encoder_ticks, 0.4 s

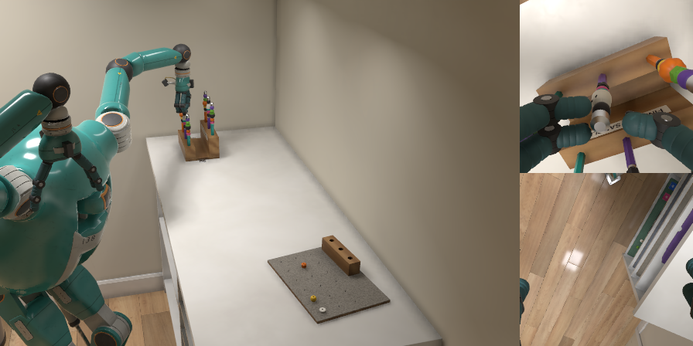R joints 170 100 -90 121 140 -116 4, 278 -284 1167, -1 0 -100, 47 88 0, 126, tips 0 -75 146, 12 74 147, -12 74 147. L joints 104 143 -103 58 -66 89 33, 65 795 969, 0 0 -100, -12 99 0, 22, tips 0 21 130, 12 -19 131, -12 -19 130. Torso joints 392. Base. Camera 1033 -1269 1772, -27 86 -43, 95 30 0
3979,3182,1019,3424,3642,729,2095,126,0,-75,146,12,74,147,-12,74,147,3229,3674,878,2713,1297,3061,2427,22,0,21,130,12,-19,131,-12,-19,130,392,0,0,2048

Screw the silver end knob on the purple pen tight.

3980,3182,1020,3423,3642,729,2095,126,0,-75,146,12,74,147,-12,74,147,3158,3673,863,2721,1376,3025,3022,22,0,20,129,12,-19,131,-12,-18,130,391,0,0,2048
